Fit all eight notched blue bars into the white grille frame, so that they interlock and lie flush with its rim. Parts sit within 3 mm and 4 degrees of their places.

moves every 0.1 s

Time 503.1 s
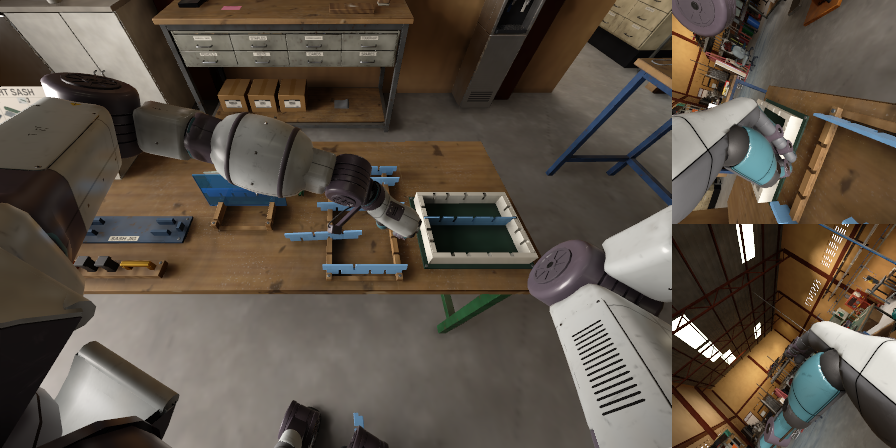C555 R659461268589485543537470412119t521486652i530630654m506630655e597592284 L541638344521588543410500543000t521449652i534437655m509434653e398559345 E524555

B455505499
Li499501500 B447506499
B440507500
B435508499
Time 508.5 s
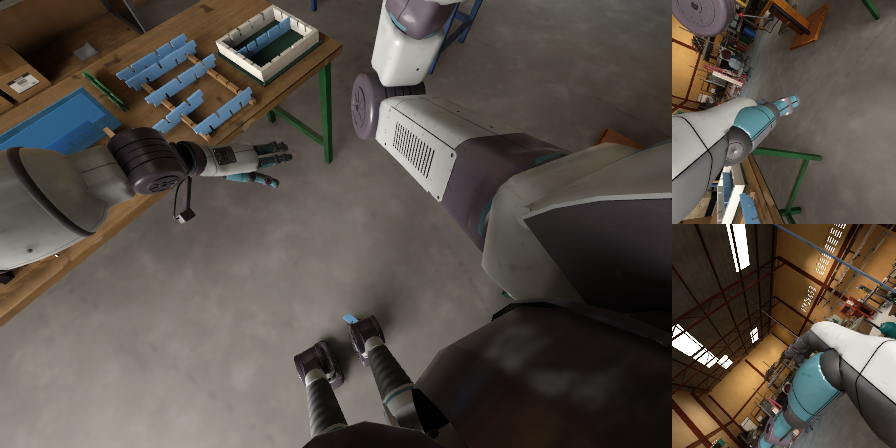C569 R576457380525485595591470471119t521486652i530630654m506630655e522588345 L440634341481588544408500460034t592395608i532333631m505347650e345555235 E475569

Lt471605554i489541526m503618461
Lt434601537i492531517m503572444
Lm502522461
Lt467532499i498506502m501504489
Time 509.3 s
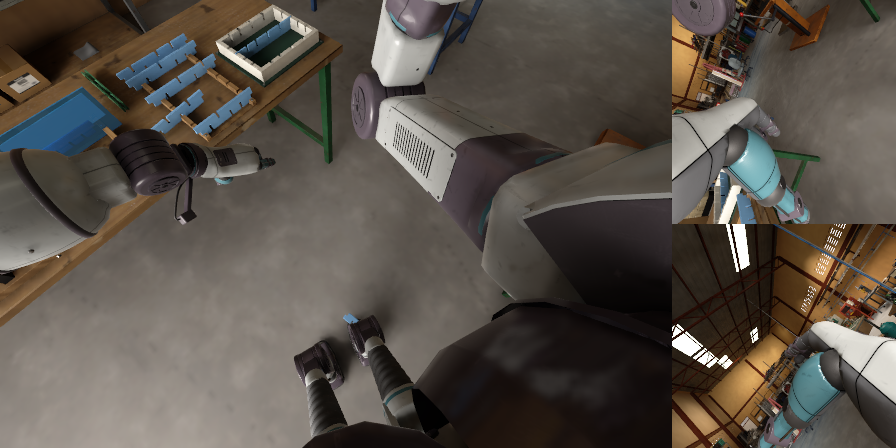C569 R576457380525485595591470471119t521486652i530630654m506630655e522588345 L441635340481588543409500459079t523508653i522372653m508445593e345555235 E475569

L507522487490496492500t499489500i500510501
L509529483487495490500t500489500i500509500
L511533480486494489500t500490500i500507499
L511535479485494488500t500491499i500507499
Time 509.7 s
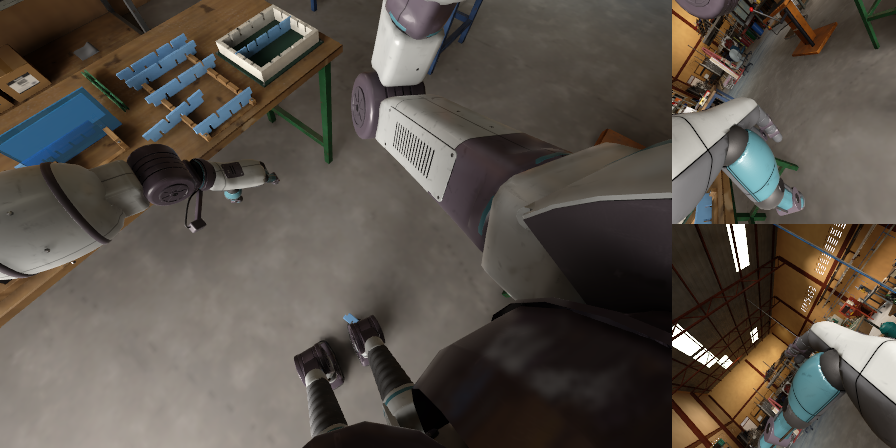C569 R576457380525485595591470471119t521486652i530630654m506630655e522588345 L446648332493597524413505452056t522493654i522387655m508445593e346559235 E475569

L511535479485494488500t500491496i500509500e504510504
L511535479485494488500t501490489i500510496
L512535479485494488500t501491486i500511490
L511536479485494488500t500499496i501506492
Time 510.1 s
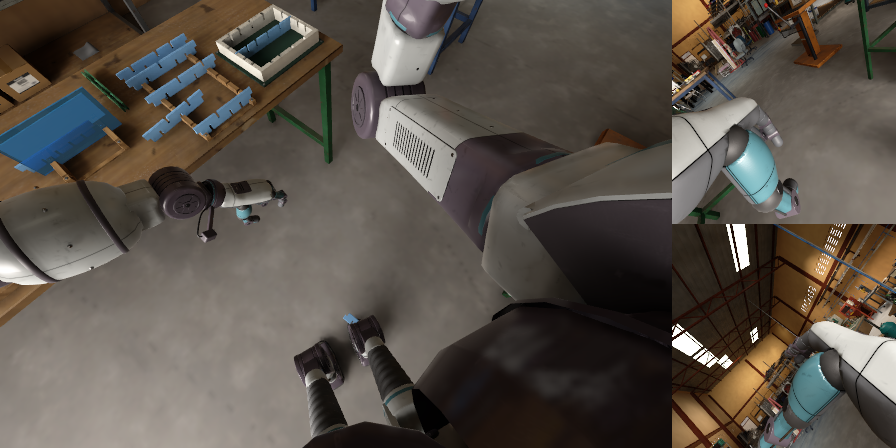C569 R576457380525485595591470471119t521486652i530630654m506630655e522588345 L450661324507600505417509444038t523481644i522400650m508445593e348564236 E475569

L510536479485494489500t500499496i501504492
L511536479485494488500t501498496i502504492
L512536479485495488500t498497496i501502495e509525498
L511537479485494488500t500499498e511529495
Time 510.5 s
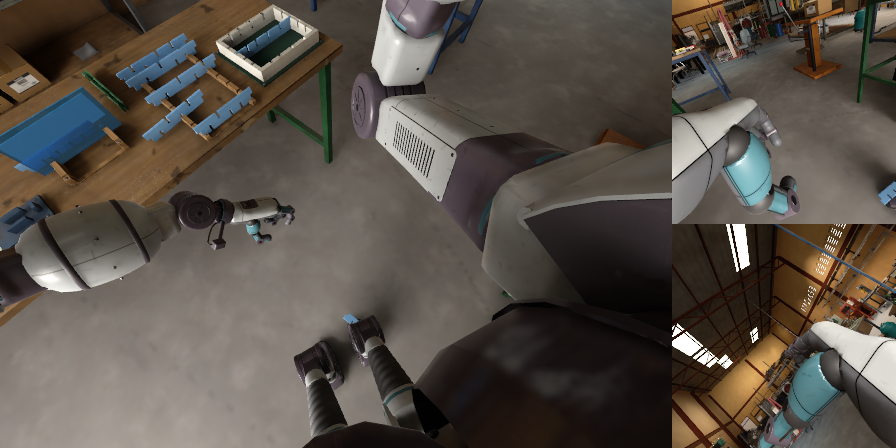C569 R576457380525485595591470471119t521486652i530630654m506630655e522588345 L456677313526595483424509435033t522479639i524405640m508445593e351574236 E475569

L511537478485494488500e512533490
L511537477485494488500
L512537478485494488500
L511537479485494489500
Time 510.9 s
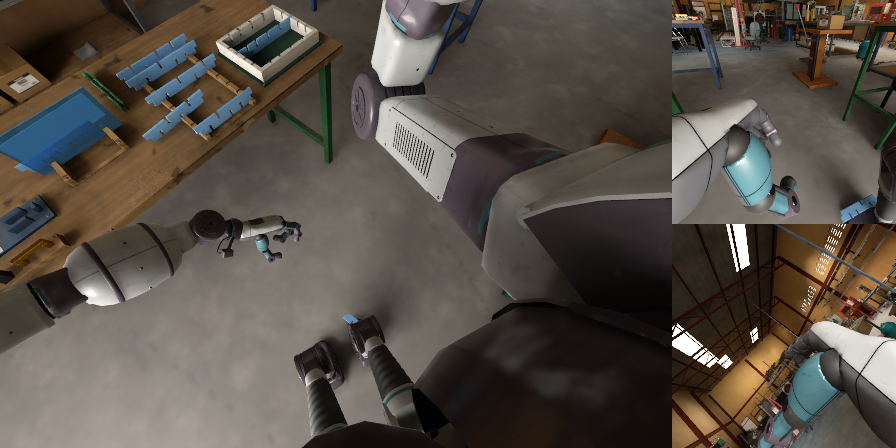C569 R576457380525485596591470471119t521486652i530630654m506630655e522588345 L462693304543583466432506427034t523479639i524404640m508445593e357589231 E475569

L511537479486494489500
L510534480487494490500e519533488
L509529482489495491500e516526491
L506521488492497494500e513519494
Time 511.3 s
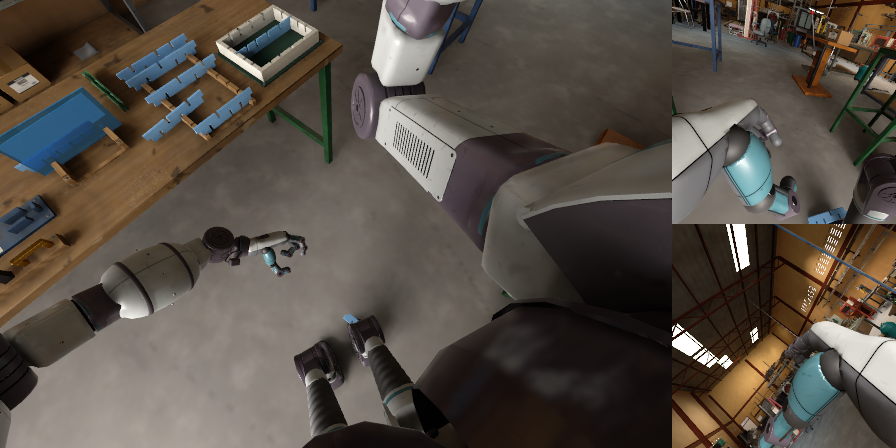C569 R576457380525485595591470471119t521486652i530630654m506630655e522588345 L466705296557569456438502422034t523479639i524404640m508445593e365602226 E475569

L504512494496498497500e508511496
L501504498
L500500500500500500500
hold
L500500500
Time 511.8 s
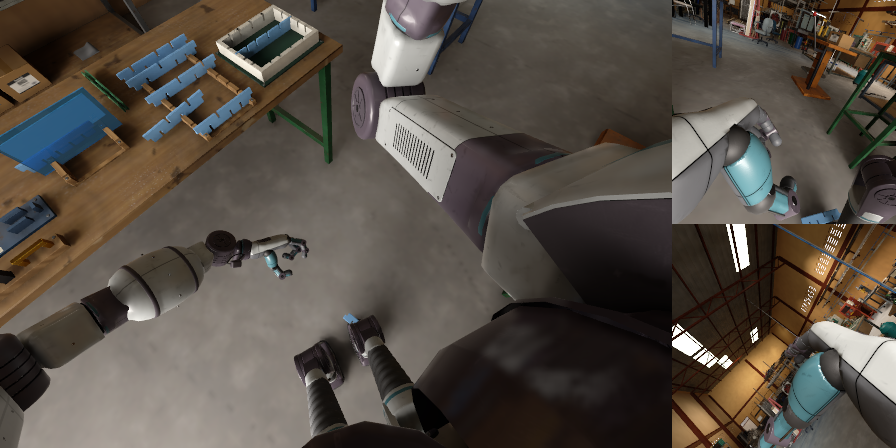C569 R576457380525485595591470471119t521486652i530630654m506630655e522589345 L467707294559567455438501421034t523479639i524404640m508445593e367605225 E475569

hold
R500502500e495502500 L500502499e501505496
R499507501e487505499 L501506498e503514490
R499511502e481508499 L501511497e504523486
R499514502e481510500 L501514499e504526487
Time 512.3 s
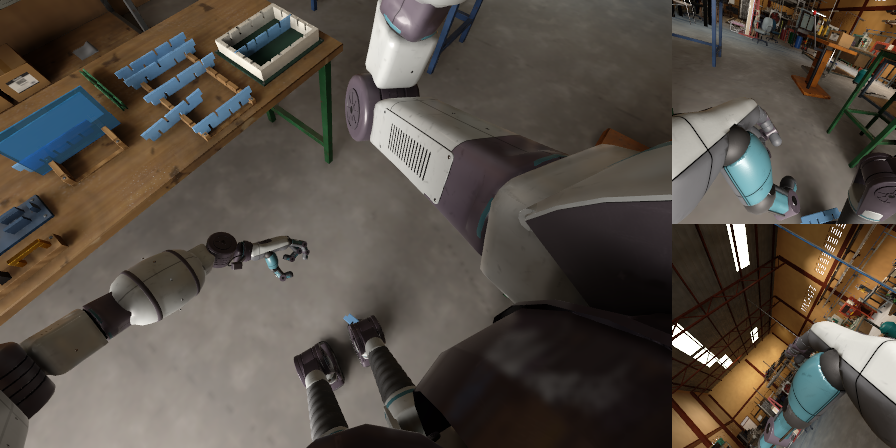C569 R576457380525485596591470471119t521486652i530630654m506630655e518588344 L467707293559567455438501421034t523479639i524404640m508445593e368608221 E475569

R499517501e483513501 L501517499499500500500e504529488
R499520501500500500500e483516502 L501520500e504532489
R500523500e484519502 L500523500e504534489
R500525500e484522500 L500525500e505534489
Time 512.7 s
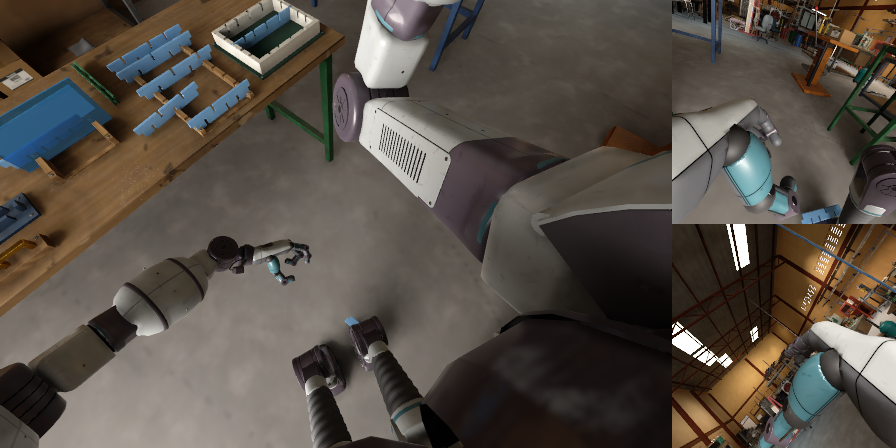C569 R577456377525485596591470472119t521486652i530630654m506630655e513586341 L469706289559567454438500421034t523479639i524404640m508445593e372612213 E475569

R500527500e485523498 L500527500e507534490
R500525499e487522499 L500525500e506532492
R500522499e490519501 L500522501e504528494
R501520500e492518502 L500520501e503526495
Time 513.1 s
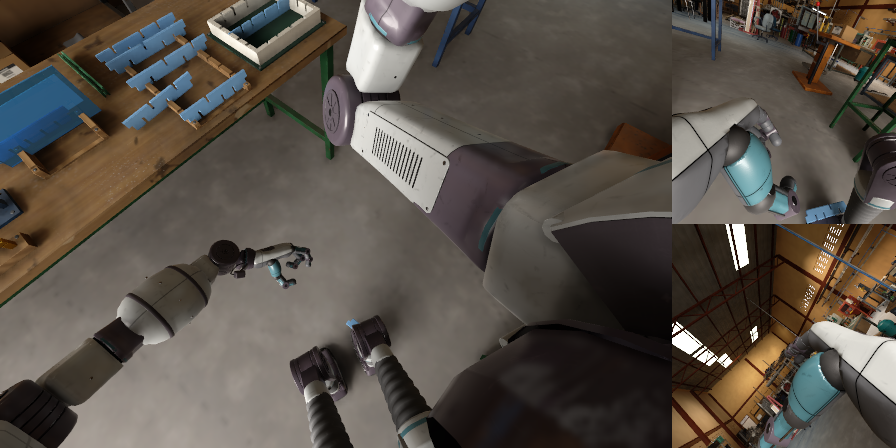C569 R578457375525485596591470471119t521486652i530630654m506630655e509586338 L470707287559567454438500421034t523479639i524404640m508445593e375616208 E475569

R501521500e492518501 L501521500e503526495
R500521500e492518502 L500520500e502525495
R499521500e492518502 L500521500e503526495
R499521500e492519501 L500521501e503526496
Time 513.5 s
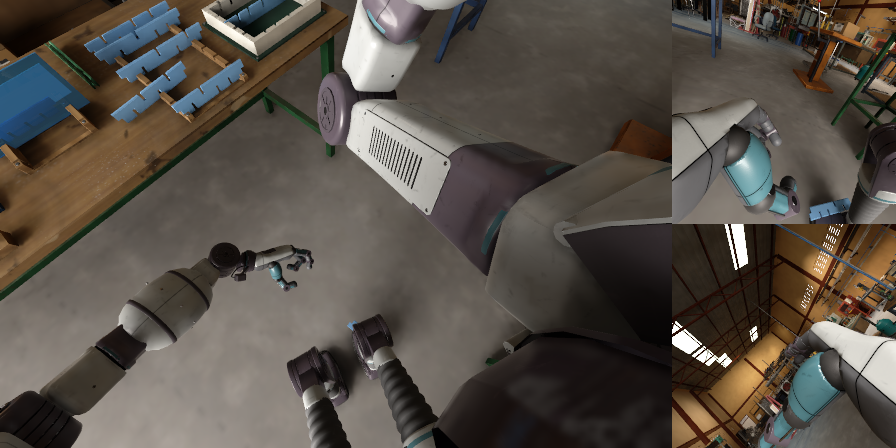C569 R580456373525485596591470471119t521486652i530630654m506630655e507583337 L471706285559567454438500421034t523479639i524404640m508445593e377616203 E475569

R500523500e492520500 L501523501e505527496
R501522500e493519501 L500522501e504526496
R500521500e494518502 L500521500e503525496
R500522500e493519501 L500522500e503525496
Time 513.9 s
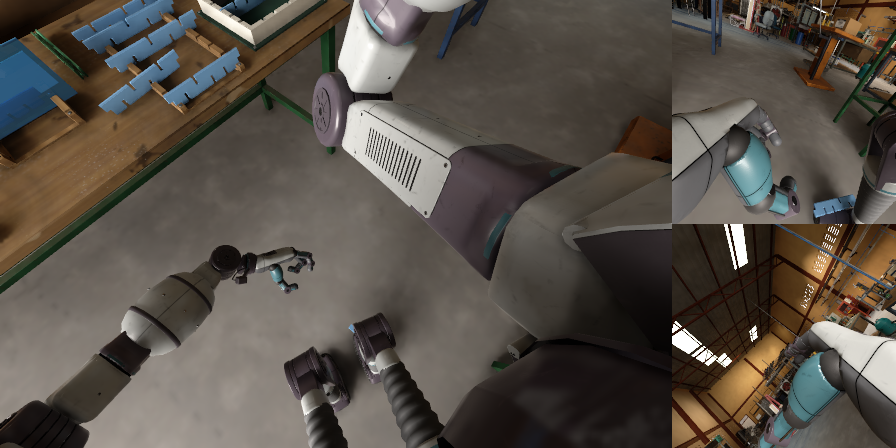C569 R580456371525485596591470471119t521486652i530630654m506630655e505583335 L472706283559567454438500421034t523479639i524404640m508445593e380619200 E475569

R500522500e493519501 L500522500e503525497
R500522501e493519502 L500522500e503525497
R500522500e493520502 L500522500e503525497
R500522500e493519502 L500522500e503525497
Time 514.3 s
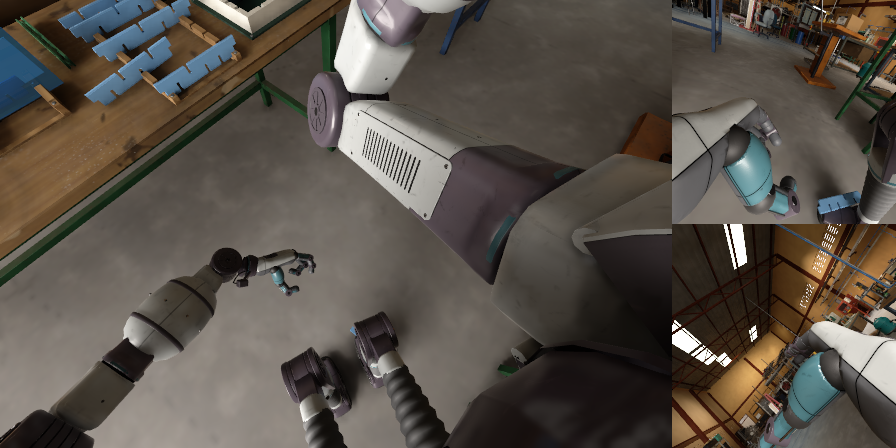C569 R582456369525485596591470471119t521486652i530630654m506630655e503581333 L473706281559567454438500421034t523479639i524404640m508445593e382619196 E475569

R500521500e494518503 L500522500e502524497
R499522500e493519503 L500522501e503525497
R499522500e493519503 L500522501e502525497
R500521500e493518504 L500521500e501525497
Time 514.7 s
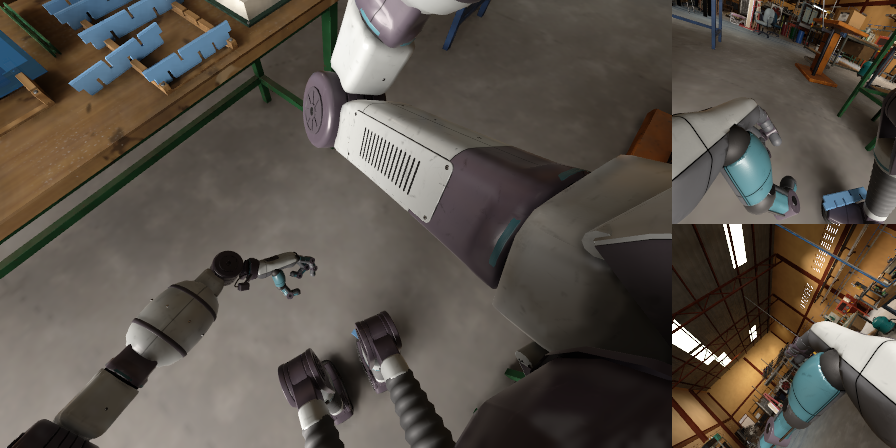C569 R582456366525485596591470471119t521486652i530630654m506630655e501579332 L474706279559567454438500421034t523479639i524404640m508445593e385620193 E475569

R500521500e494518505 L500521500e501525497
R500523501e493519505 L500523500e502526497
R500523501e493519505 L500523500e502527497
R500522500e493518506 L500522500e501526497
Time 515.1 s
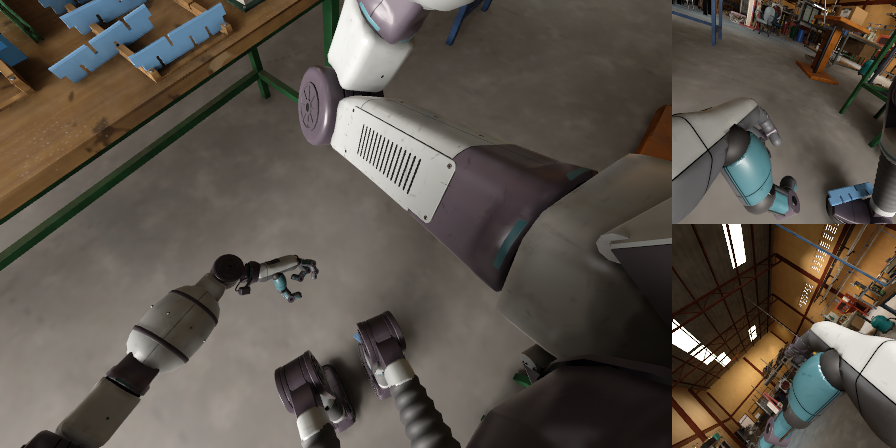C569 R584455364525485596591470471119t521486652i530630654m506630655e500577332 L475705276559567454438500421034t523479639i524404640m508445593e387620189 E475569

R500523500e493518506 L501523500e501526497
R500523499e492518506 L500523500e502527497
R500522500e493517507 L500521501e501526497
R500521500e492516507 L500521500e501526497
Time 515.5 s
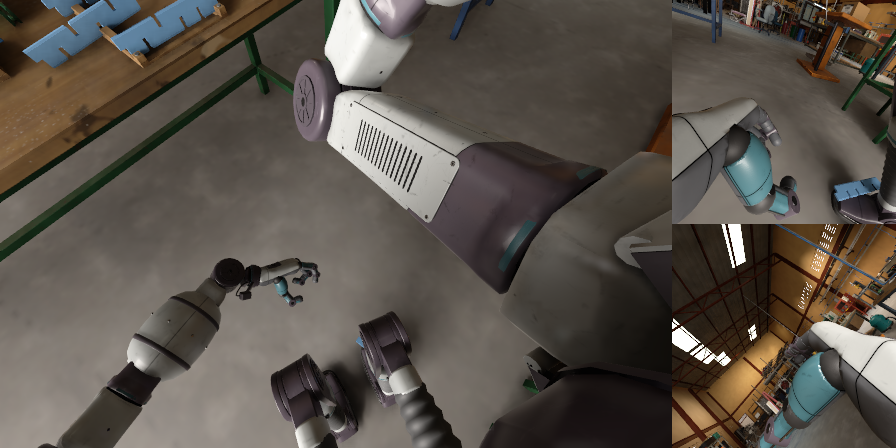C569 R585453360525485596591470471119t521486652i530630654m506630655e498574331 L477703273559567454439500421034t523479639i524404640m508445593e389621185 E475569

R500521500e492516507 L500521501e501526497
R500520499e492514508 L500521500e501526497
R501520499e491513508 L500520501501500500500e501526497
R501519499e491512508 L500519501e501526496
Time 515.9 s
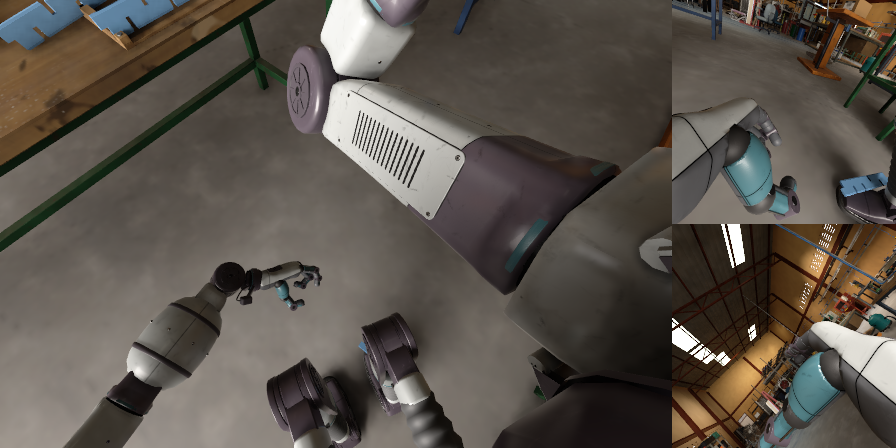C569 R587451357525485596591470471119t521486652i530630654m506630655e496570331 L478701270559567454439500421034t523479639i524404640m508445593e390622181 E475569

R501516499e491509510 L500516501e500525496
R500512499e491505509 L499512501e501522496
R500508498e491502504 L499508500e503516496
R500504498e491500499 L500505500e505510497
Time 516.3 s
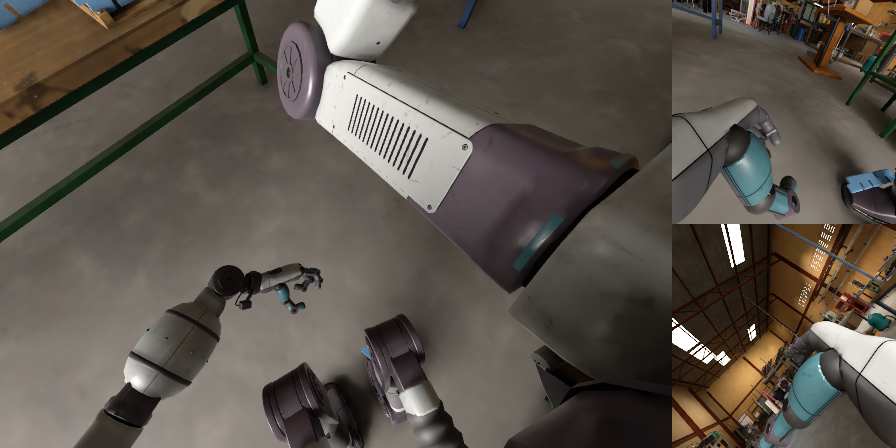C569 R588448354525485596591470471119t521486652i530630654m506630655e494563332 L479697268559567455439500421034t523479639i524404640m508445593e392621176 E475569

R501502498e493499497 Le504504498
hold
hold
R500501501
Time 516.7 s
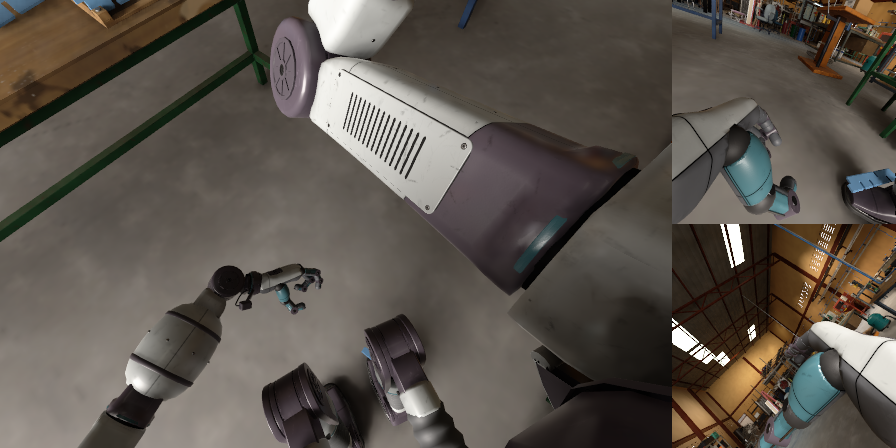C569 R589447353525485596591470471119t521486652i530630654m506630655e493561331 L479697267559567455439500421034t523479639i524404640m508445593e393621175 E475569

hold
L503502498
L509506492500501500500
L518511484
L526516477500502500500
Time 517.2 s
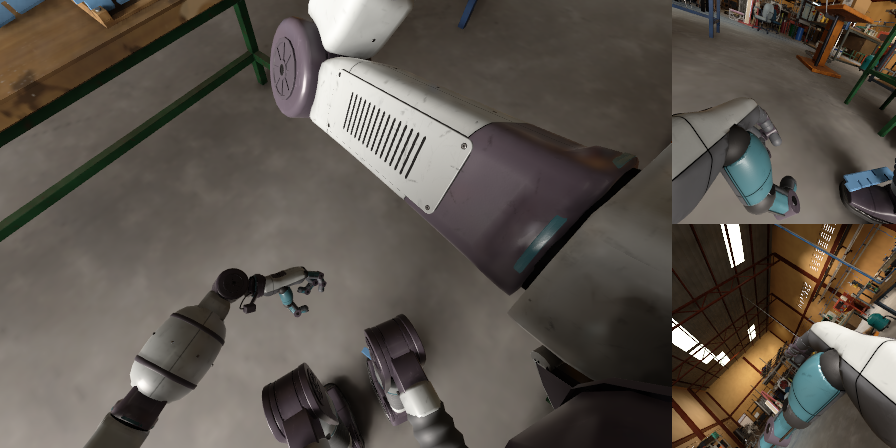C569 R589447353525485596591470471119t521486652i530630654m506630655e493561331 L483699265558567454438500422034t523479639i524404640m508445593e395622174 E475569

R500500500 L531519472501502500500
L532520471501502500500
L533520471500502500500
L533519473500503500500
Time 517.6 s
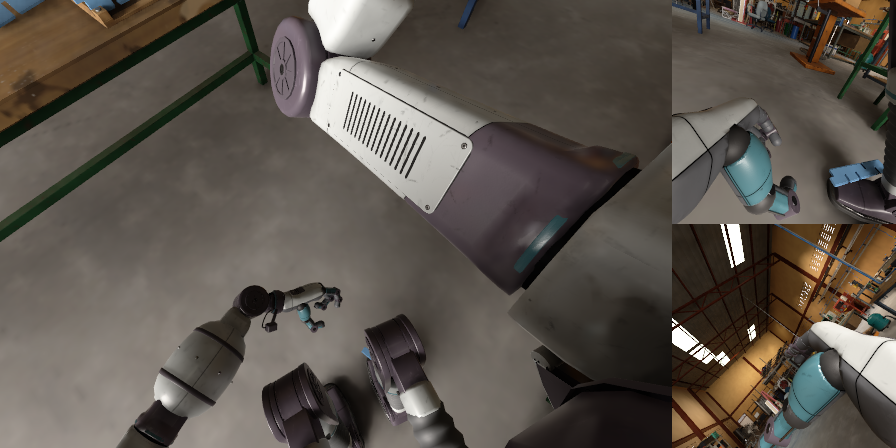C569 R589447353525485596591470471119t521486652i530630654m506630655e493561331 L496707253557567453435501424034t523479639i524404640m508445593e402625169 E475569

L531518473500503501500
L530518474501503501500
L531517474501503500500e514506494
L529517476501503500500
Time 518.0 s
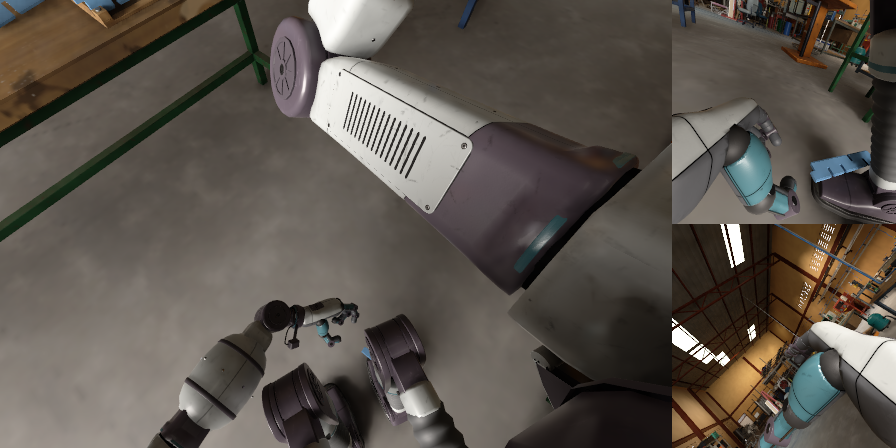C569 R589447353525485596591470471119t521486652i530630654m506630655e493561331 L509715242554568451432501426034t523479639i524404640m508445593e408628166 E475569

L528516476500503501500
L527515478500503501500
L524513480500503500500
L521512483500502500500
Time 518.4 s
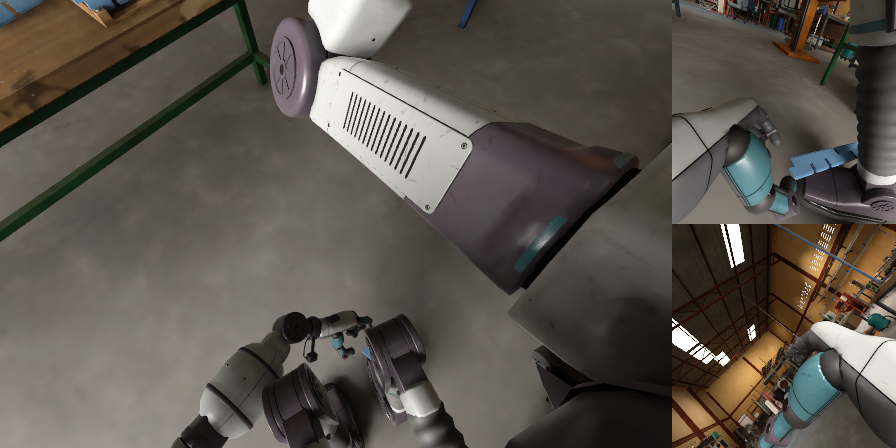C569 R589447353525485596591470471119t521486652i530630654m506630655e493561331 L520721233552568449429501429034t523479639i524404640m508445593e415631165 E475569

L519510485
L515509488
L511507491
hold
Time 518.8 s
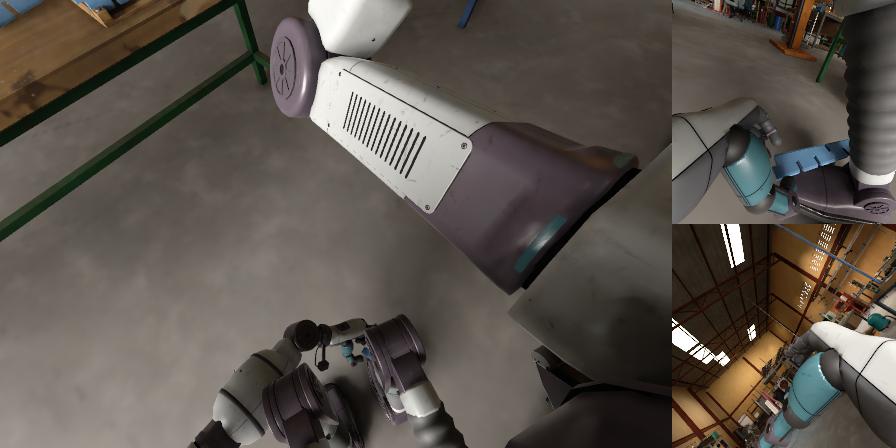C569 R589447353525485596591470471119t521486652i530630654m506630655e493561331 L526725228551568448429501430034t523479639i524404640m508445593e419632163 E475569

hold
L500500500
hold
L501500499
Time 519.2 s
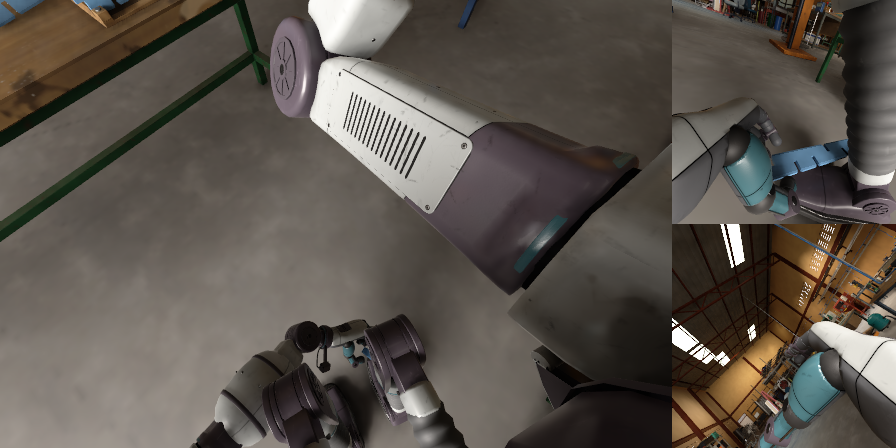C569 R589447353525485596591470471119t521486652i530630654m506630655e493561331 L527725228551568448429501430034t523479639i524404640m508445593e420632163 E475569

L502500497
L504501496
L503501497
hold
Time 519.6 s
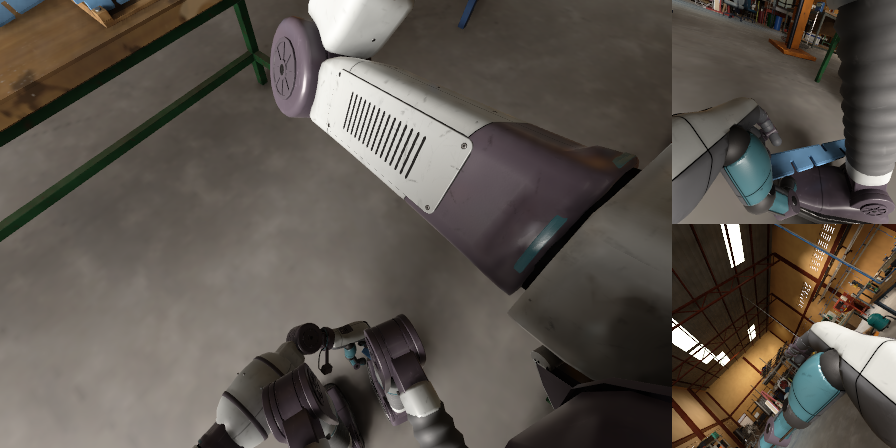C569 R589447353525485596591470471119t521486652i530630654m506630655e493561331 L528725226551568448429501430034t523479639i524404640m508445593e420632162 E475569

L500500499
hold
hold
L500501500
hold
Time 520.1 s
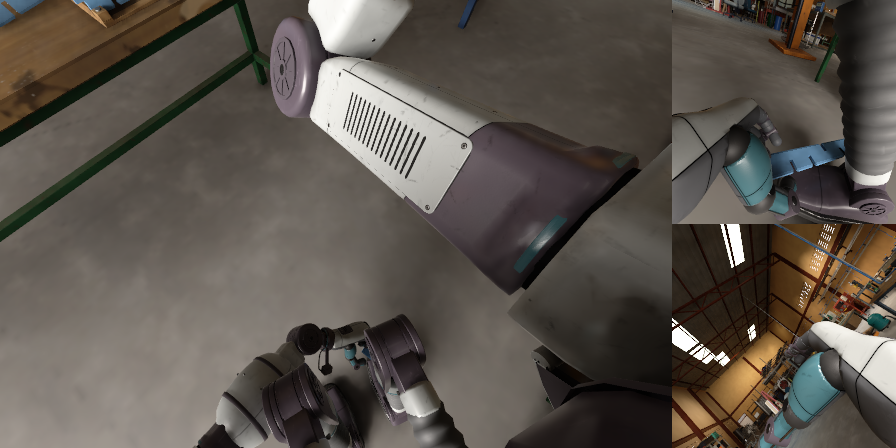C569 R589447353525485596591470471119t521486652i530630654m506630655e493561331 L528725226551568448429501430034t523479639i524404640m508445593e420632162 E475569

hold
hold
L499499501
L498499502
L498499502
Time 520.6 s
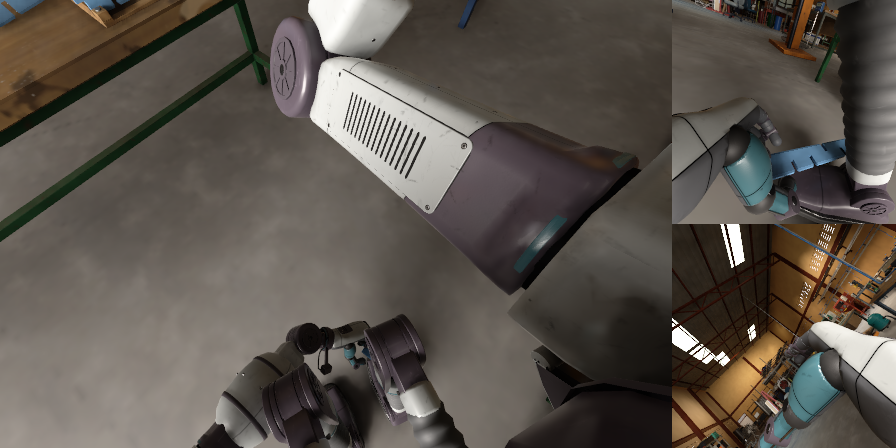C569 R589447353525485596591470471119t521486652i530630654m506630655e493561331 L527725227551568448429501430034t523479639i524404640m508445593e420632162 E475569

hold
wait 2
Lt498493500i501502501
hold
Lt499494500i501502501
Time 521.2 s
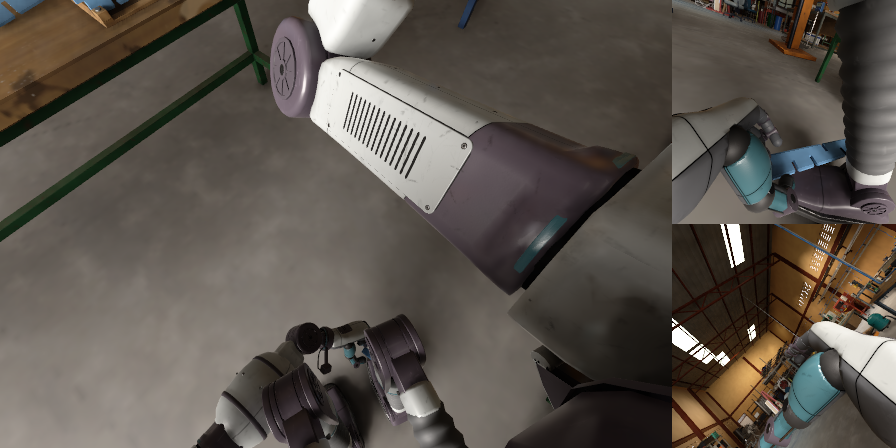C569 R589447353525485596591470471119t521486652i530630654m506630655e493561331 L527725227551568448429501430028t522474639i524406641m508445593e420632162 E475569

Lt500495500i501502501
Li501502501
Lt500497500i501502501
Lt499499500i501502501
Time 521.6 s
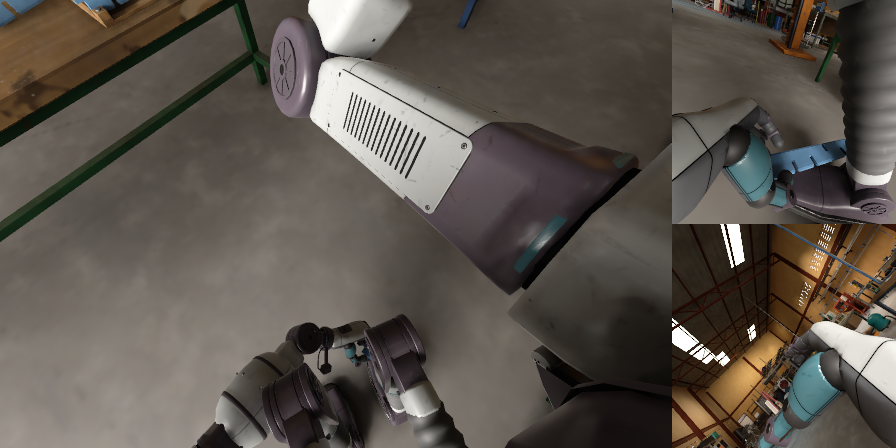C569 R589447353525485596591470471119t521486652i530630654m506630655e493561331 L527725227551568448429501430023t522470639i525408642m508445593e420632162 E475569

Lt498499500i501502501
Lt497500500i501502501
Li501502501
Lt497500500i501502501
Lt498499500i501502501
hold
Lt500502503i500496504
Lt501515512i497482510
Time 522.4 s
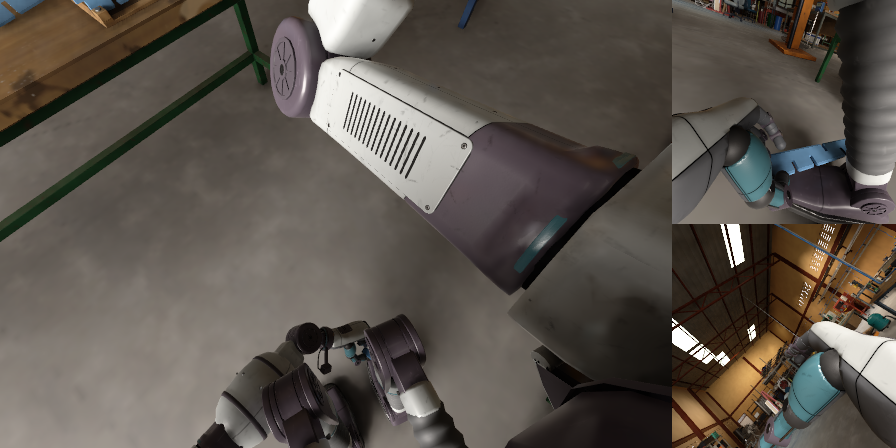C569 R589447353525485596591470471119t521486652i530630654m506630655e493561331 L527725227551568448429501430020t517469639i528411645m508445593e420632162 E475569

Lt502530515i495472510
Lt503536510i495470504
Lt499531503i497481500
Lt498521498
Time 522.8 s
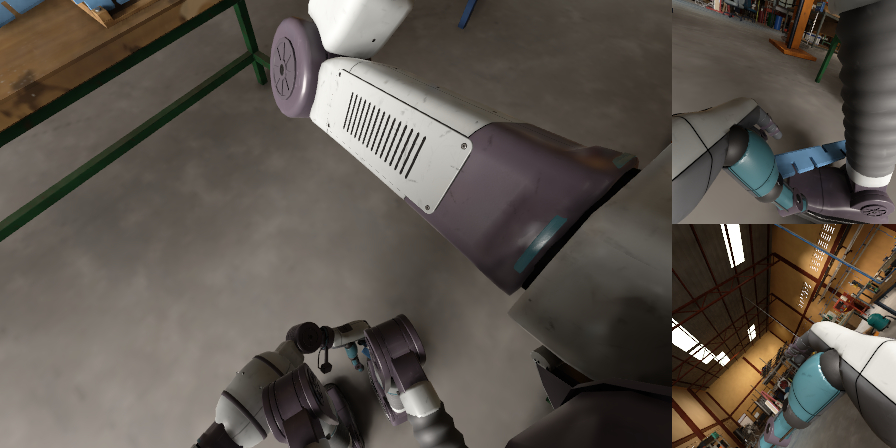C569 R589447353525485596591470471119t521486652i530630654m506630655e493561331 L528725227551568448429500430072t524503654i523377654m508445593e420632162 E475569

Lt499512497i499494498
Lt498509497i499494498
Lt499504498i499493497
Lt498501499
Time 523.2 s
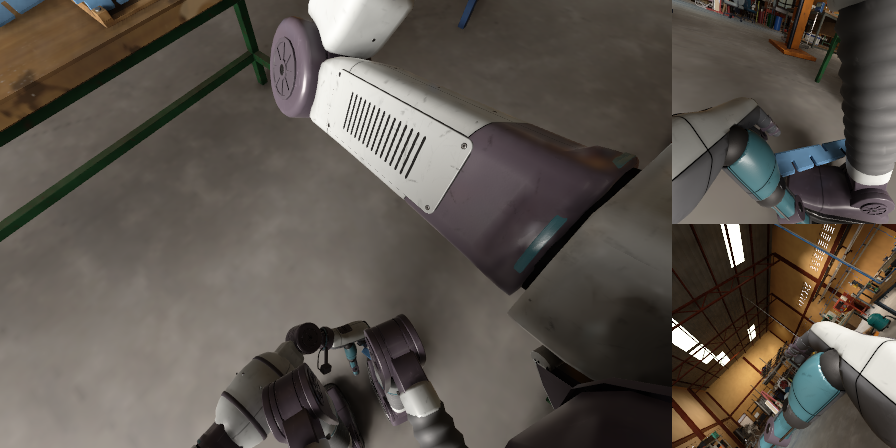C569 R589447353525485596591470471119t521486652i530630654m506630655e493561331 L527725227552568448429501430087t522516651i522371653m508445593e420632162 E475569

Lt499498501i499495498
Lt499490503i499499500
L500499500t499487502i499505501
L500498500t499485502i500510502
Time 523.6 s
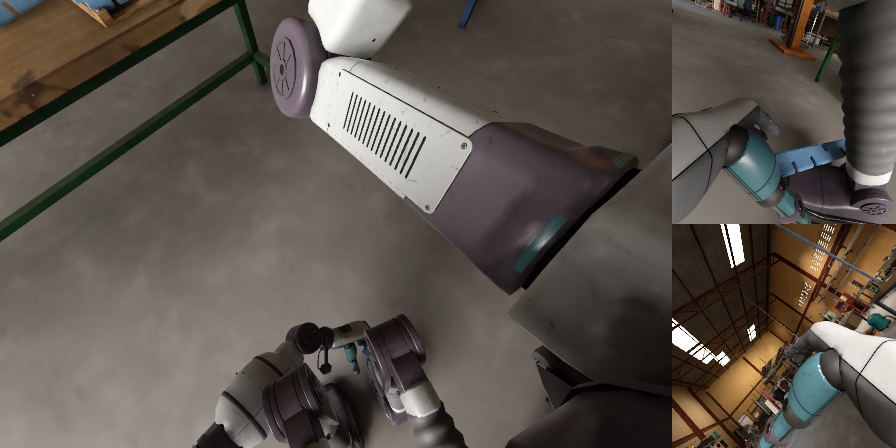C569 R589447353525485596591470471119t521486652i530630654m506630655e493561331 L527725227551568448429500430084t523513652i521370653m508445593e420632162 E475569

Lt499486501i500512502
Lt499488500i500511501
Lt499488500i500511500
Lt498489500i499512500
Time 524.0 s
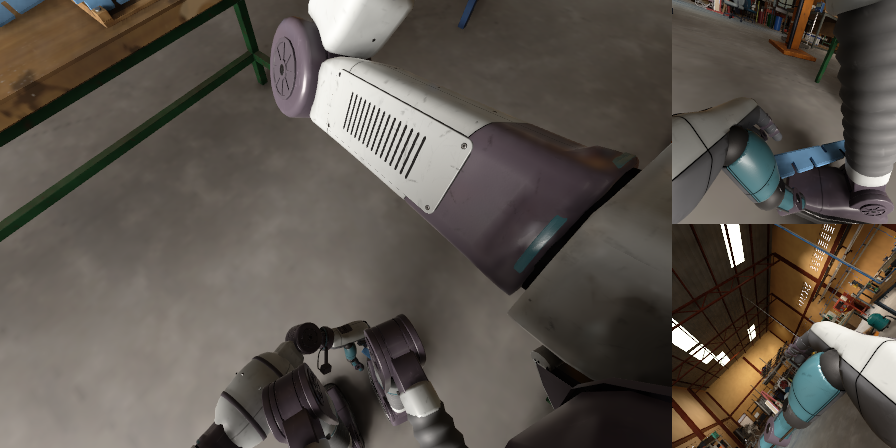C569 R589447353525485596591470471119t521486652i530630654m506630655e493561331 L527724227552568448429501430059t523494653i522385655m508445593e420632162 E475569

Lt498489500i499511500
Lt498489500i499512500
Lt499490500i500512500
Lt499492500i500512500
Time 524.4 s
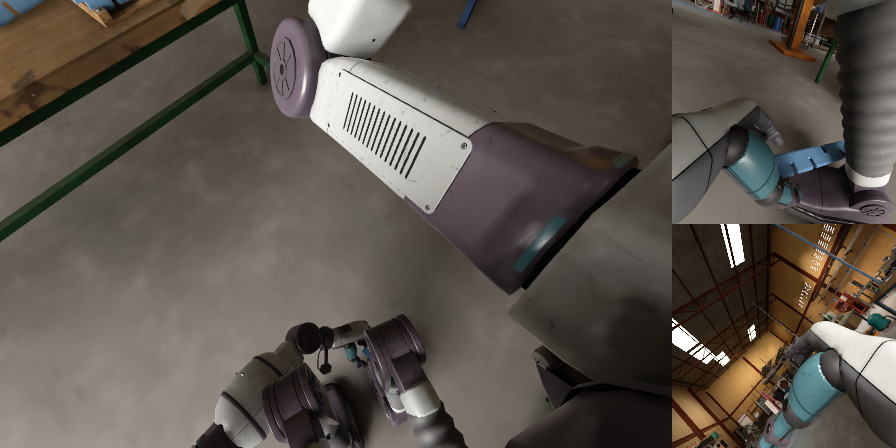C569 R589447353525485596591470471119t521486652i530630654m506630655e493561331 L528724227552568448429501430044t523485654i522396655m508445593e420632162 E475569

Lt499500500i500502500
Lt498503500i499500500
Lt498500500i499503500
Lt498500500i499501500
Lt499495499i500506499m500500498
Lt499498500i500503500m501500500
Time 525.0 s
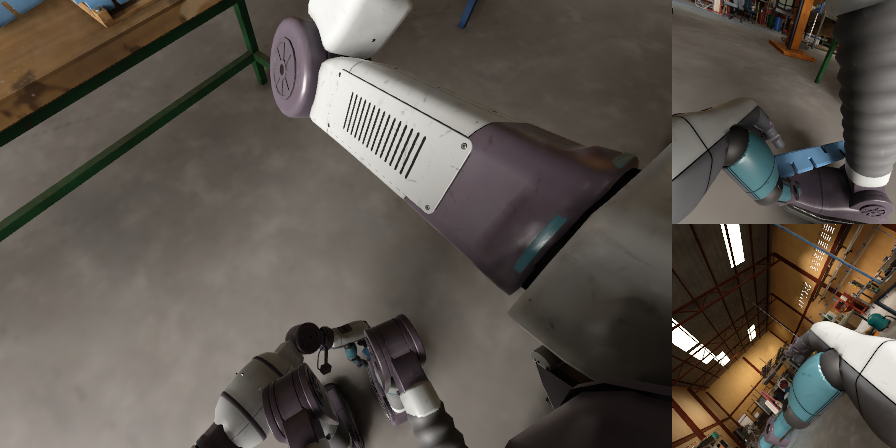C569 R589447353525485596591470471119t521486652i530630654m506630655e493561331 L528724227552568448429501430035t523480653i522404654m508445592e420632162 E475569

Lt499498500
Lt499494499i500506499m500500499
Lt498500500i499500500m499500500
Lt499496499i500505499m500500499
Lt498501500i499499500m500500501
hold
Lt497501500i499498501
hold
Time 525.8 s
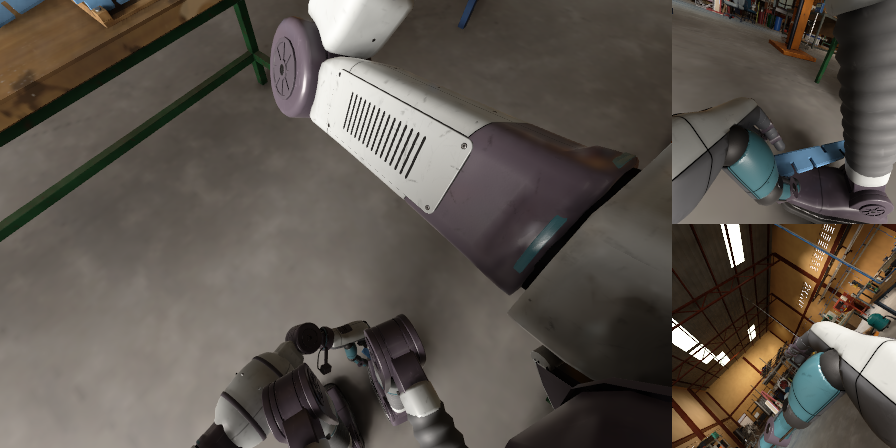C569 R589447353525485596591470471119t521486652i530630654m506630655e493561331 L527724227552568448429501430031t523478653i522407654m509446593e420632162 E475569

Lt497502500i499498501
hold
Lt497502500i499497500
hold
Lt497500500i499501500
Lt499496500i500505500
L500502499
Lt499495500i500506500
Lt499495500i501506500
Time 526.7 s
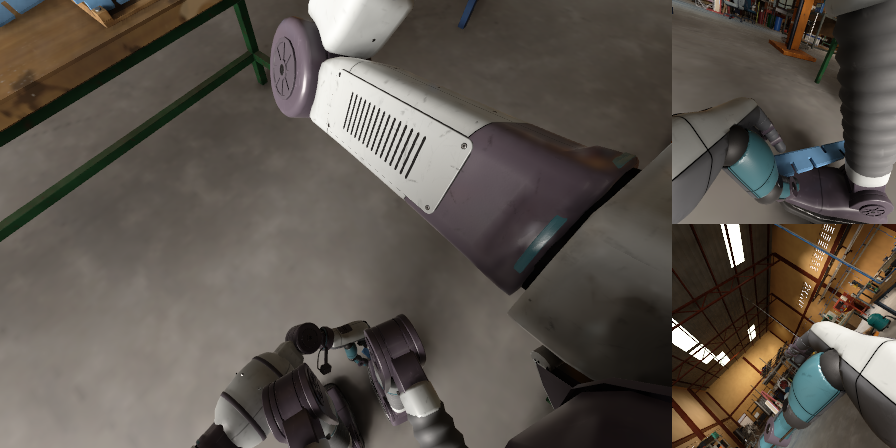C569 R589447353525485596591470471119t521486652i530630654m506630655e493561331 L527724227552568448429501430028t522476653i522410655m509445593e420632162 E475569

Li501506500
Lt499496500i501507500
Lt499495500i500501500
Lt498495500
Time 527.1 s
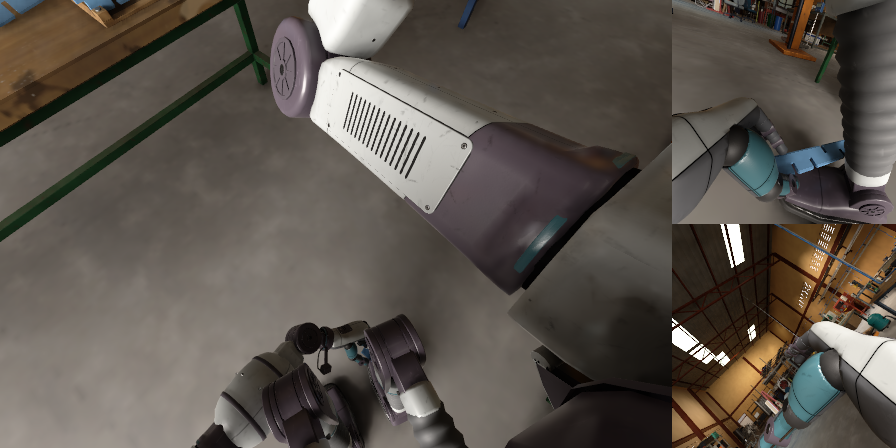C569 R589447353525485596591470471119t521486652i530630654m506630655e493561331 L527724227552568448429501430021t523472654i523416655m509445593e420632162 E475569

Lt498494500
L500501500t498494500
Lt498494499
Lt498494499
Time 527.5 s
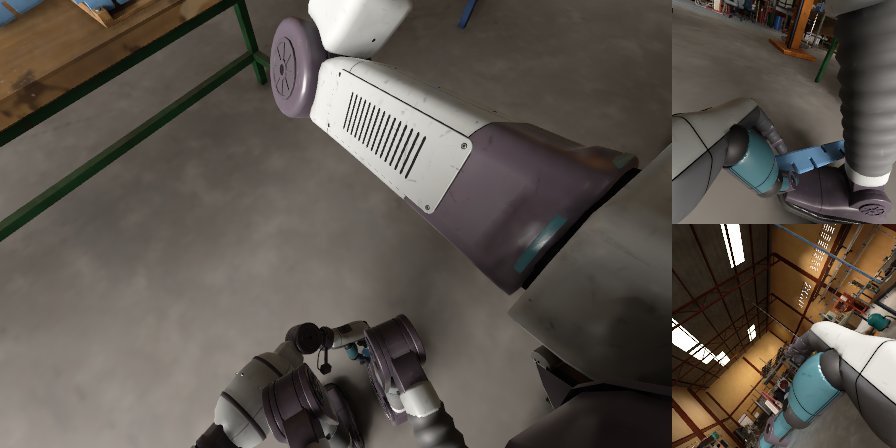C569 R589447353525485596591470471119t521486652i530630654m506630655e493561331 L527724227551568448429500430017t523467654i523415655m509445593e420632162 E475569

Lt498494499
Lt498498499i500504499
Lt499495498i501508498m500500498
Lm500501496
Lt499494499
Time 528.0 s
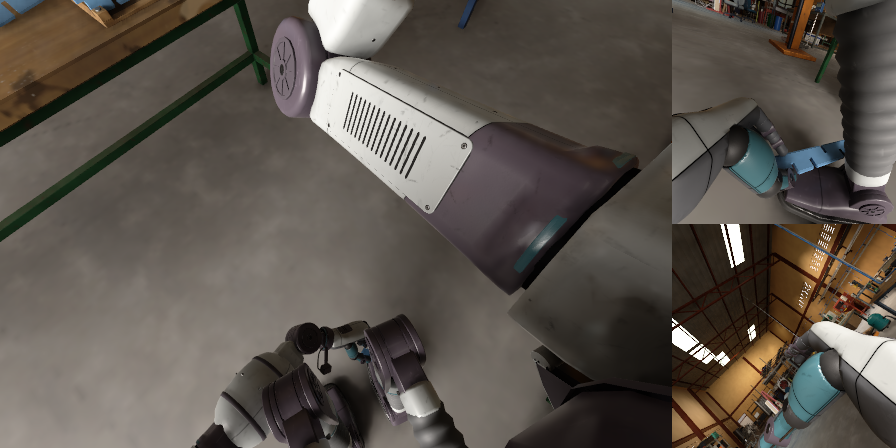C569 R589447353525485596591470471119t521486652i530630654m506630655e493561331 L527724227552568448429501430009t523462652i524420654m509446591e420632162 E475569

Li500504499m500500496
Lt499495499i500505499m500500496
Li500506499m500500496
Lt499495499i501507499m500500496
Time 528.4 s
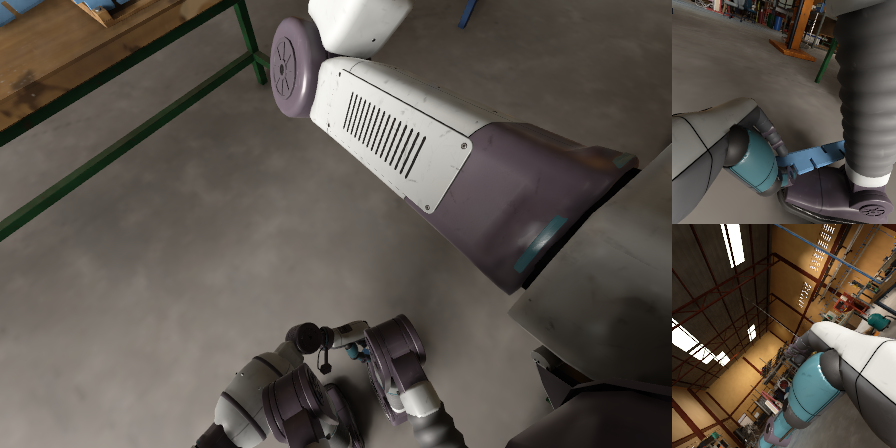C569 R589447353525485596591470471119t521486652i530630654m506630655e493561331 L527724227552568448429501430006t524460652i524420654m509446586e420632162 E475569

Lm500500496
Lm500500496
Lm500500497
Lm500499497
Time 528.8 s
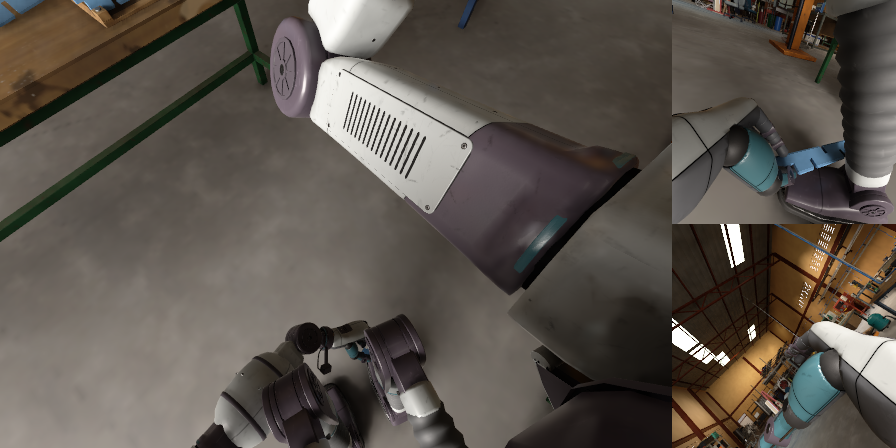C569 R589447353525485596591470471119t521486652i530630654m506630655e493561331 L527724227552568448429501430006t524460652i524421654m509446581e420632162 E475569

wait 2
L498502500
L496502501
L494502503
L491501505
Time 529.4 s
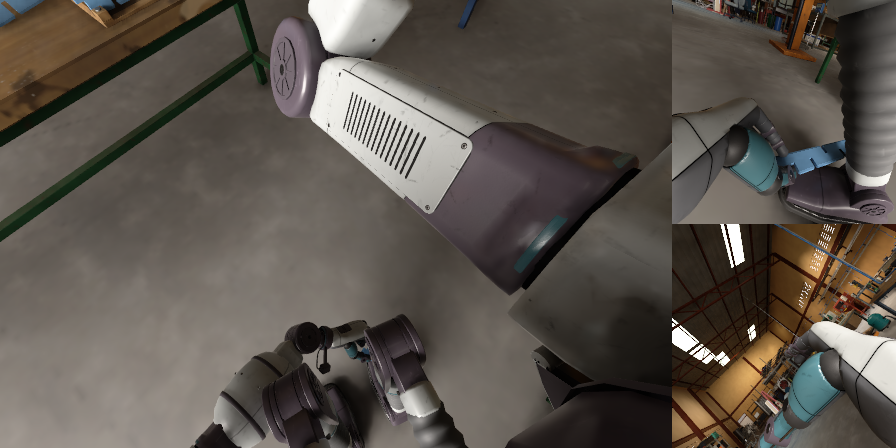C569 R589447353525485596591470471119t521486652i530630654m506630655e493561331 L527724227552568448429501430006t525460652i524421654m509445579e419632162 E475569

L491501506
L491501506
L494501505
L495501503
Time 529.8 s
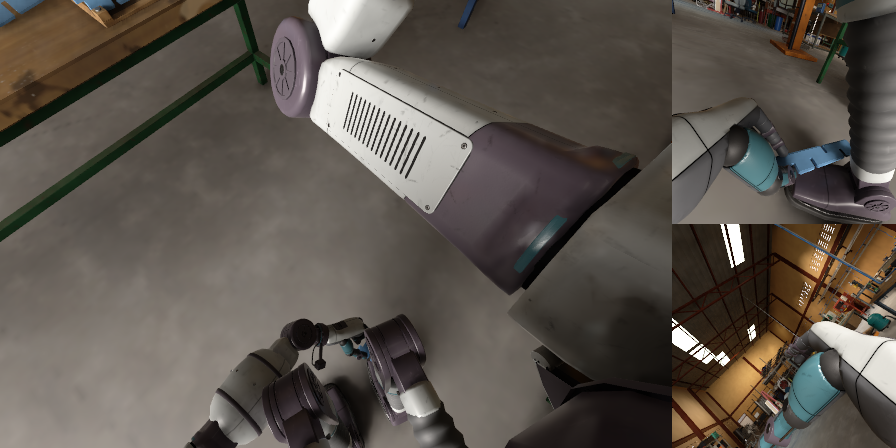C569 R589447353525485596591470471119t521486652i530630654m506630655e493561331 L524724229552568448429501430007t525460653i524421654m509445579e418632163 E475569

hold
L498501501
hold
hold
L498501502501501500500
